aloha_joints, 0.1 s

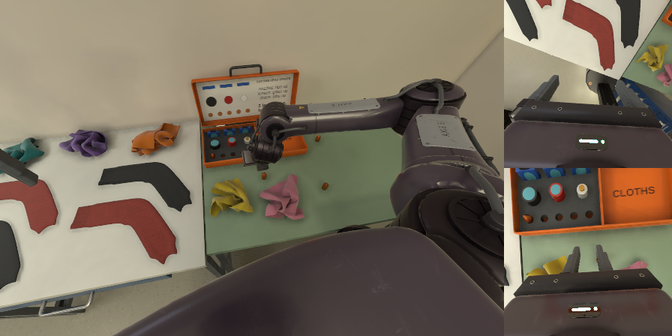R joints 79 56 -96 117 -69 -41 -19, 494 -231 94, 49 -12 -87, -26 -97 -1, 30. L joints 164 40 -147 109 -78 47 -42, 428 281 377, 0 -1 -100, 2 -100 1, 110. Torso joints 739. Base. Head -26 54. Camera 121 -32 640, 52 -25 -81, -43 -90 0
[2.864, 0.696, -2.559, 1.907, -1.359, 0.827, -0.731, 1.00, 1.382, 0.982, -1.672, 2.049, -1.209, -0.716, -0.340, 0.27, 0.739, 0.000, 0.000, 0.000, -0.449, 0.949]

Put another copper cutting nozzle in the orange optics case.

[2.862, 0.695, -2.559, 1.905, -1.358, 0.826, -0.732, 1.00, 1.347, 1.066, -1.696, 2.103, -1.136, -0.751, -0.399, 0.31, 0.739, 0.000, 0.000, 0.000, -0.449, 0.949]
